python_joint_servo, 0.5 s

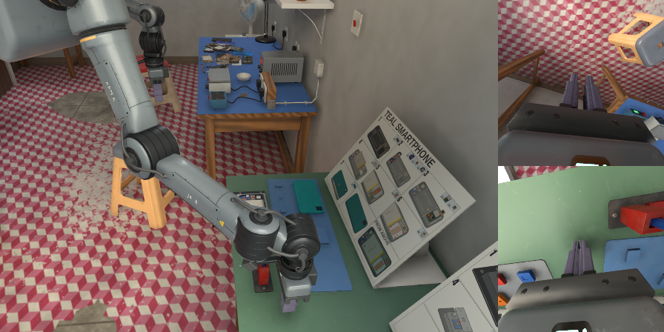R joints -6 20 93 64 -39 -83 -5, 38 -732 26, 0 0 -100, 74 67 0, 2. L joints 74 18 -102 85 -72 -13 119, 455 70 137, -1 0 -100, 62 79 -1, 15. Torso joints 588. Base. Camera -405 -906 721, 68 44 -58, 56 -83 3
right.servo_j([-0.097, 0.350, 1.617, 1.115, -0.687, -1.441, -0.093])
right.gripper.move(0.002)
left.servo_j([1.293, 0.312, -1.777, 1.484, -1.257, -0.231, 2.069])
left.gripper.move(0.015)
torso.move(0.588)
base.move(0.000, 0.000, 0.000)

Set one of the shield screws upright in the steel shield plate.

right.servo_j([-0.047, 0.330, 1.674, 1.221, -0.737, -1.550, -0.093])
right.gripper.move(0.006)
